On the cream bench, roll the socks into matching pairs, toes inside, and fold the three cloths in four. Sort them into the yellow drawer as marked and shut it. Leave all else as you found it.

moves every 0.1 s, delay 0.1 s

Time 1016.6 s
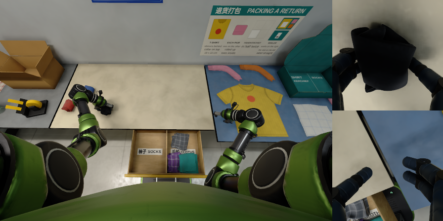C562 R593695340500595531592512462044t500469645i512530647m488530646e559655247 L395711366500600507600500499052t500534646i512465647m488466647e422641289 E500562

Lt500490498i500508499m500507499
hold
Lt500492499i500507499m500507499
hold
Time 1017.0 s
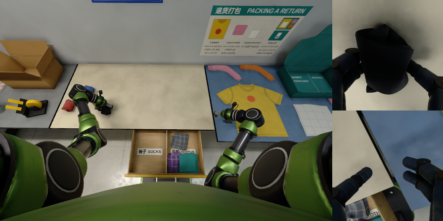C562 R593695340500595531592512462044t500469645i512530647m488530646e559655247 L395711366500600507600500499036t500525644i512473646m488472646e422641289 E500562

Lt500498501m500503500
Li500501500
Lt500501501
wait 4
Lt500501500
Lm500500501
hold
Li500500501
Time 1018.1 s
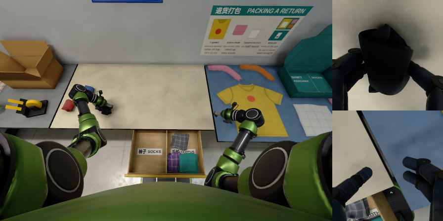C562 R593695340500595531592512462044t500469645i512530647m488530646e559655247 L395711366500600507600500499032t500524645i512475646m488475647e422641289 E500562

hold
L500499499
L500497499501500500500
L500495499501500501500
L501493498502500501500
L501492498
L501490497502500500500
